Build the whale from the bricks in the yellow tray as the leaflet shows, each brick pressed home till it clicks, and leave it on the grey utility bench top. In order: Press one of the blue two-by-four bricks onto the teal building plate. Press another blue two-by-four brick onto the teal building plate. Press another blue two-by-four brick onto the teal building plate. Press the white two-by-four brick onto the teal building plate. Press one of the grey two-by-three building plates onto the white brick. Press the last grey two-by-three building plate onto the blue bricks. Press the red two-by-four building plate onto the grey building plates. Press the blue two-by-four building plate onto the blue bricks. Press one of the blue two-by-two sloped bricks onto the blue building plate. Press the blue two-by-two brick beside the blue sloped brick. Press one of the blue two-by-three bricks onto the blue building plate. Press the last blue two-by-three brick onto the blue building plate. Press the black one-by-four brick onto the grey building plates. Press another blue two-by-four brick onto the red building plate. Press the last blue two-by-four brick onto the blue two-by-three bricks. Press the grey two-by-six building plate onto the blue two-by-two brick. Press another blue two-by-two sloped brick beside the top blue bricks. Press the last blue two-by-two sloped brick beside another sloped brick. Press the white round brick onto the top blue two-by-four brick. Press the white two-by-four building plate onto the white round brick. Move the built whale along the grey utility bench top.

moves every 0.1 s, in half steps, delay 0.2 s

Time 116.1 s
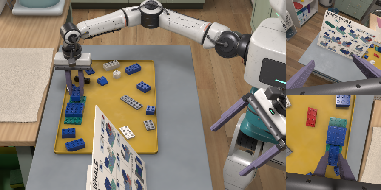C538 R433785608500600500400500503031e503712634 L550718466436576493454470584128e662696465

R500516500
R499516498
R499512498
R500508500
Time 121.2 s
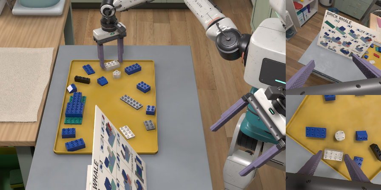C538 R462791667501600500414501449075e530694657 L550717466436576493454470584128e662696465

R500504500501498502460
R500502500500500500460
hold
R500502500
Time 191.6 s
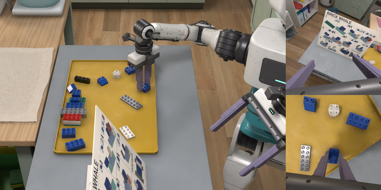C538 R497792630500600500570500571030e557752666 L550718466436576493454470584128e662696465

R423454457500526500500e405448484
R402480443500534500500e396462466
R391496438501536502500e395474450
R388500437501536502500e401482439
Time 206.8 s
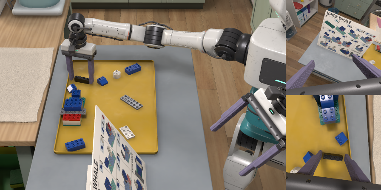C538 R433793639500600500404500529075e507738638 L550717466436576493454470584128e662696465

R500502500500498500460
R500502500500500500490
R501502502500500500490
R501502502500500500490
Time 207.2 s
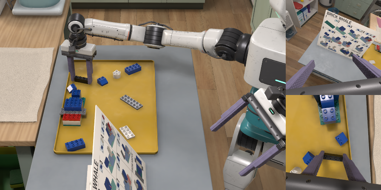C538 R433793639500600500404500529062e507738638 L550717466436576493454470584128e662696465

R500502500
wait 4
R499484498
R499462491500498500500
R499434462500494500500
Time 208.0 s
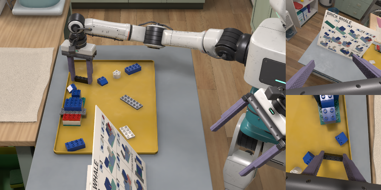C538 R434793639500600500404500529062e507738638 L550718466436576493454470584128e662696465

R499424431500490500500
R498448396500486500500
R497478372500484500500
R495494364497482499500
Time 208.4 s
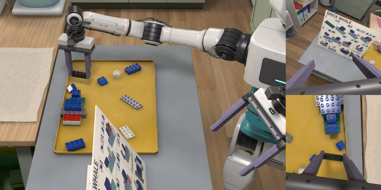C538 R433779628500600500403499523062e505734636 L550717466436576492454470584128e662696465

R494498362496480501500
R496498368496482501500
R495500378496484501500e479410437
R496502411496490501500e485448445
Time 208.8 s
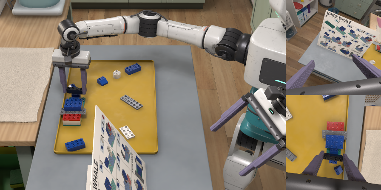C538 R432778598500600502400500509062e501721630 L550717466436576492454470584128e662695465

R496502447497494499500e493480464
R497500478e497494485
R498500494
R499500498498500501500
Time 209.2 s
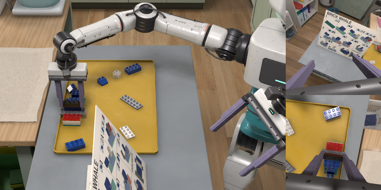C538 R432778582500600501400500501062e497707619 L550718466436576492454470584128e662696465

hold
hold
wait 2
R500506500
R500512500
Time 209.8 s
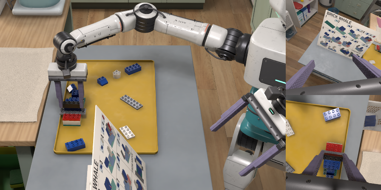C538 R432778581500600500400500501062e497707619 L550718466436576493454470584128e662696465

R500516500
R498518501
R499518503
R499516503
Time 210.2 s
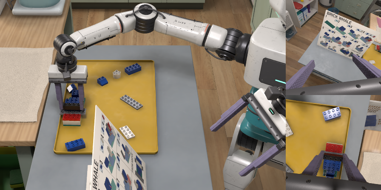C538 R432781581500600500400500501062e497707618 L550718466436576493454470584128e662696465

R499512503
R500508500
R500508500
R500510500
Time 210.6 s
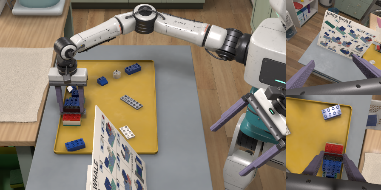C538 R431784582500600500400500501062e497708618 L550718466436576493454470584128e662696465

R500510500
R500516500
R500520500
R501520502
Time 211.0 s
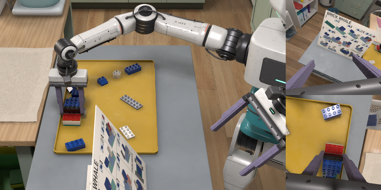C538 R432784582499600500400499501062e497708618 L550717466436576493454470584128e662695465

R501520502
hold
R501510502
R501502502
R500500500
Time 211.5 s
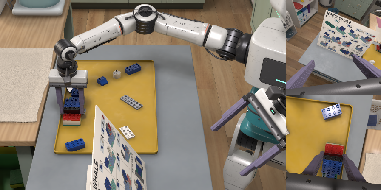C538 R432785582500600500400500501062e497708618 L550717466436576493455470584128e662696465

hold
hold
hold
R500500500499500498510
R500500500499500498505
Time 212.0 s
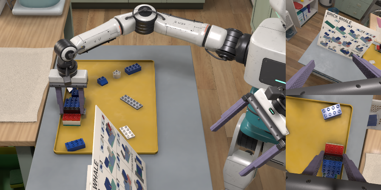C538 R432785582500600500400500501062e497709618 L550717466436576493454470584128e662696465

hold
hold
hold
hold
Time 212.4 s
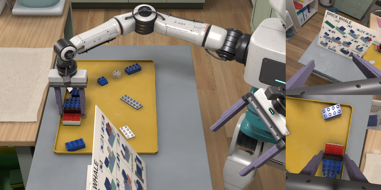C538 R432785582500600500400500501067e497709618 L550717466436576493454470584128e662695465

R500498500
R500488500
R500478500
R500476500
R501480494501496502508
R506490469500488500500
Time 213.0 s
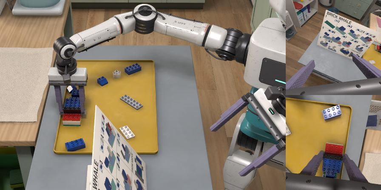C538 R432782582500600500400500501067e497708618 L550717466436576493454470584128e662696465

R512500442500480500500
R515510411500470500500
R519518388500460500500
R521526385500458500500
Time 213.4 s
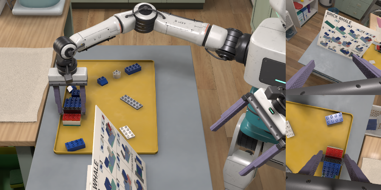C538 R433780575500600500400500493075e496705615 L550717466436576492454470584128e662695465

R519528396500462500500
R513522426498474501500
R507512459497486499500e503498469
R502504484e504494485
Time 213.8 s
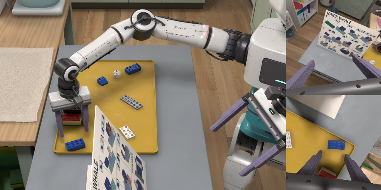C538 R437785551500600501407501463075e495703596 L550718466436576492454470584128e662695465

R499500496
hold
R500500500
hold
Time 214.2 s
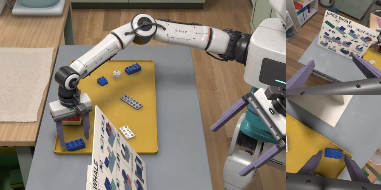C538 R438787545500600500409500458075e495702591 L550717466436576493454470584128e662696465

R500506500
R500512500
R500518500
R500520500
R498514501e503498493
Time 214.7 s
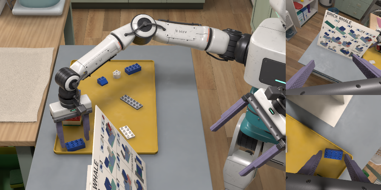C538 R438789545500600500409500458075e495703591 L550717466436576493454470584128e662696465

R500508500501500502460e503492493
R500504500501500502460
R500504500500500500460
hold
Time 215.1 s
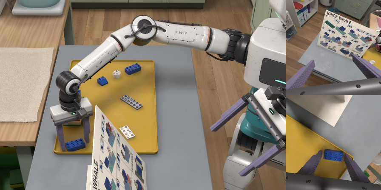C538 R438792545500600500409500458075e495703590 L550717466436576493454470584128e662696465

R500500500500502500460
R500500500500500500490
R500500500500500500490
R500500500500500500490
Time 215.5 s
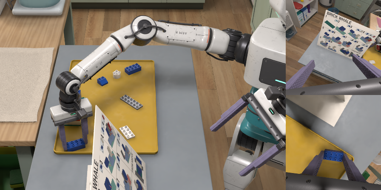C538 R438792545500600500409500458062e495703590 L550718466436576493454470584128e662696465

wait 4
R500484500
R499466503500502500500
R498442516500506500500
R493428533500512500500
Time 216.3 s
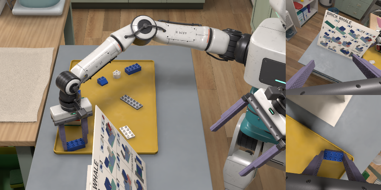C538 R438791545500600500409500458062e495702590 L550718466436576493454470584128e662696465

R487446567500526500500
R481474597502540499500
R477492609501546497500
R477498602502542499500
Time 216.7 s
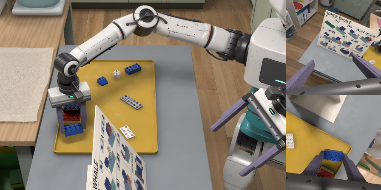C538 R436778554499600500405499468062e496697598 L550718466436576493455470584128e662696465

R486500572503530501500
R492500539501516502500
R497500517
hold
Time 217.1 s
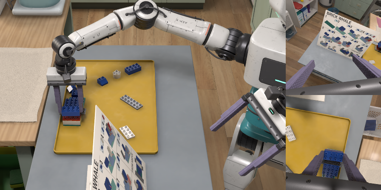C538 R432776574500600499400500498062e497699611 L550717466436576493455470584128e662696465

R500502500502500499500
hold
hold
R499504498
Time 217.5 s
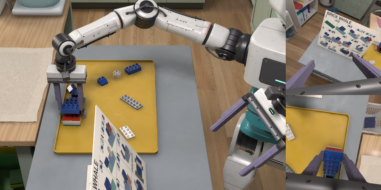C538 R432777577500600500400500501062e497699612 L550717466436576493454470584128e662696465

R499512498
R498516501
R498518501
R500518500
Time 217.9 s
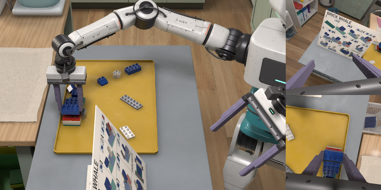C538 R431778576500600500400500501062e497700611 L550717466436576493454470584128e662696465

R501516502
R499512503
R499508503
R500506500
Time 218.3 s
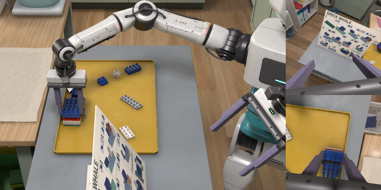C538 R431782577500600500400500501062e497701611 L550718466436576493454470584128e662696465

R500508500
R500514500
R500522500
R500530500
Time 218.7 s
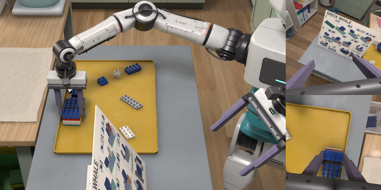C538 R431783577500600500400500501062e496701611 L550717466436576493454470584128e662695465

R500538500
R500536500499502498500
R500530500
R500518500
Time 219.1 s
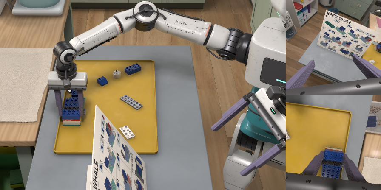C538 R431784577499600501400499501062e496702611 L551717466435576493455470584128e662695465

R500504500
R500500500
hold
hold
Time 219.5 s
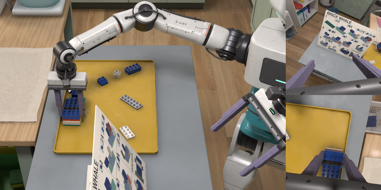C538 R431784577500600501400500501062e496702611 L550718466436576493454470584128e662696465

hold
R500500500499500498510
R500500500499500498507
hold
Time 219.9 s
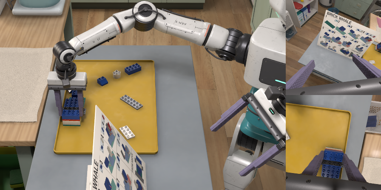C538 R431784577500600501400500501062e496701611 L550717466436576493454470584128e662696465

hold
R500498500
R500488500
R501480502
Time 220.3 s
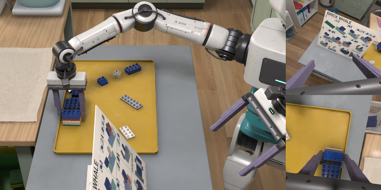C538 R431784577500600500400500501070e496702611 L550717466436576493454470584128e662695465

R502480503
R507488510501504502474e504504524
R517494529500510500500e508524555
R527500544500514500500e513550578
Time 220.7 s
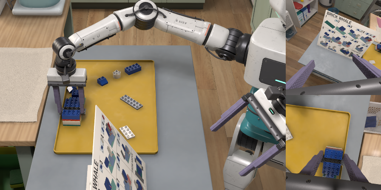C538 R432780578500600500400500502059e497700612 L550717466436576493454470584128e662696465

R533502550500514500500e517590583
R534502547500514500500e515634562
R533502545502516499500e517640529
R535504556503520498500e524610518
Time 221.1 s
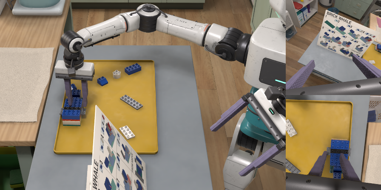C538 R438779587499600499401499512043e500713628 L550717466436576493455470584128e662696465

R537502555502518499500
R539504563502518499500e529554526
R542504566503520498500e536528543
R544504569503522498500e541506557
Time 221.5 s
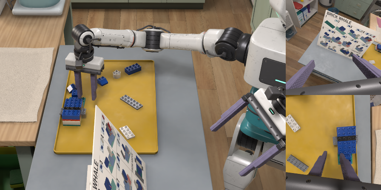C538 R445780598499600499403499526043e505739633 L550717466436576493454470584128e662695465

R551506579501526497500e552500567
R560510597501530497500e568506573
R567512607502534499500e578510570
R571512609502536499500e587510565
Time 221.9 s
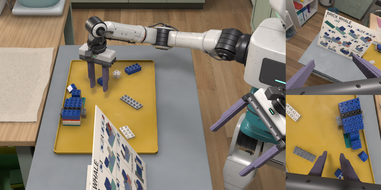C538 R456781615499600499410500544043e515744645 L550717466436576493455470584128e662696465

R571514609501536497500e588508556
R571514609501534497500e588510545
R568514606502534499500e584510535
R564514599502532499500e577512525
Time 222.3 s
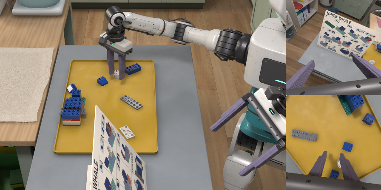C538 R472784639499600499425500567043e535747660 L550718466436576493455470584128e662696465

R551512579501526497500
R531508549501516497500
R514504524502508499500
R506502508
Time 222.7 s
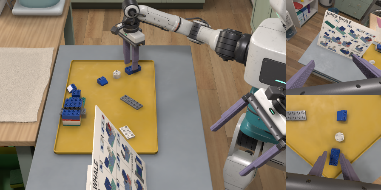C538 R484787659500600499442501581043e552750665 L550717466436576493454470584128e662696465

hold
hold
R500506500500498500500
R500512500500496500500
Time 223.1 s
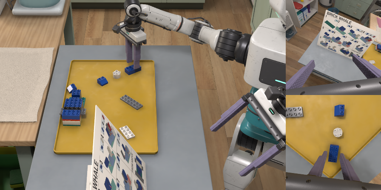C538 R485787661500600500443500583043e554750666 L550717466436576493454470584128e662696465

R500516500
R499516498
R499516498
R500516500
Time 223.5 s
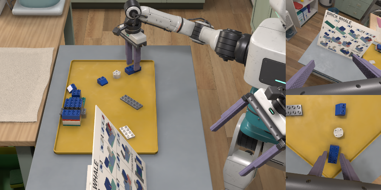C538 R485790661500600500442500581043e555750666 L550717466436576493454470584128e662696465

R501512502
R500508500500500500460
R500506500500500500460
R500504500500500500460
